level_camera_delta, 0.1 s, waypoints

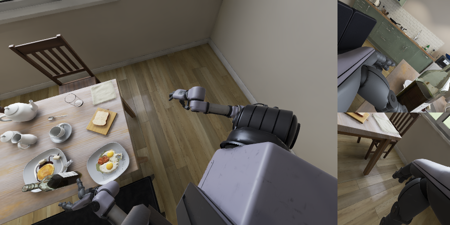R 60 719 355, 0 100 0, -83 0 55, 96, tips 15 -12 123, 26 105 124, 5 106 125, -16 106 122, -40 102 103. L -512 701 -176, -87 26 41, 42 0 91, 96, tips 15 12 123, 26 -104 125, 5 -106 126, -16 -106 122, -40 -102 103. Base. Camera 850, 0 93 36, 100 0 0

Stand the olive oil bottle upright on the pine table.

R500500500 L505498498500501500500t500500500i501499500m500501500r500501500l500500500 B500500500
